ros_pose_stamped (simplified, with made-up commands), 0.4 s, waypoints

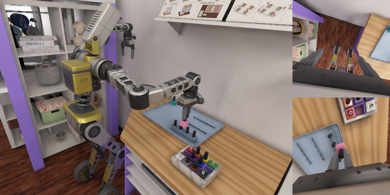R 252 -580 157, 0 1 -100, -99 12 0, 16. L 391 101 334, 0 0 -100, 0 -100 0, 110. Base. Camera -453 -981 628, 64 64 -43, 72 -69 5
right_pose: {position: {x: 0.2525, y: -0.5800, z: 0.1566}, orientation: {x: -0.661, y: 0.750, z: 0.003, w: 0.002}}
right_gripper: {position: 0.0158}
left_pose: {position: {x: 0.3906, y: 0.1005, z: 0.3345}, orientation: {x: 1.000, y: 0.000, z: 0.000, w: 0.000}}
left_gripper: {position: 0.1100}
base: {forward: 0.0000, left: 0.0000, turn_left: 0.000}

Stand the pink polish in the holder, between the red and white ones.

right_pose: {position: {x: 0.1474, y: -0.6715, z: 0.1372}, orientation: {x: -0.652, y: 0.758, z: 0.002, w: -0.002}}
right_gripper: {position: 0.0000}
left_pose: {position: {x: 0.3907, y: 0.1007, z: 0.3345}, orientation: {x: 1.000, y: 0.000, z: 0.000, w: 0.000}}
base: {forward: -0.0002, left: 0.0000, turn_left: 0.000}
